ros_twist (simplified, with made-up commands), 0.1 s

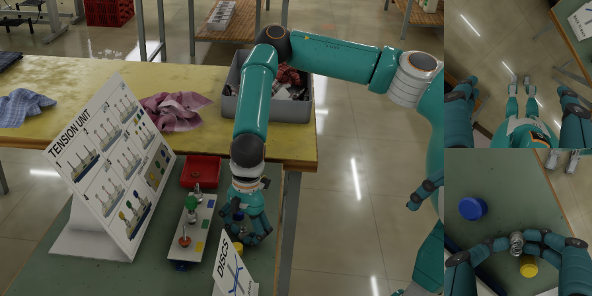R 484 -347 2, 0 0 -100, -22 98 -1, 18, tips 0 -20 130, 12 16 131, -12 15 131. L 435 63 284, 0 0 -100, 0 -100 0, 126, tips 0 75 145, 12 -74 147, -12 -74 147. Camera 1033 243 734, -54 -66 -52, -77 63 0

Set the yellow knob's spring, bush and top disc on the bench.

right_twist: {linear: {x: -0.001, y: 0.001, z: -0.022}, angular: {x: -0.01, y: 0.00, z: -0.09}}
right_gripper: {position: 0.004}
right_thumb: {thumb_x: 0.000, thumb_y: -0.029, thumb_z: 0.010}
right_index: {index_x: 0.000, index_y: 0.018, index_z: 0.011}
right_middle: {middle_x: 0.000, middle_y: 0.016, middle_z: 0.005}
left_twist: {linear: {x: 0.000, y: 0.000, z: 0.000}, angular: {x: 0.00, y: 0.00, z: 0.00}}
left_gripper: {position: 0.126}
left_thumb: {thumb_x: 0.000, thumb_y: 0.000, thumb_z: 0.000}
left_index: {index_x: 0.000, index_y: 0.000, index_z: 0.000}
left_middle: {middle_x: 0.000, middle_y: 0.000, middle_z: 0.000}
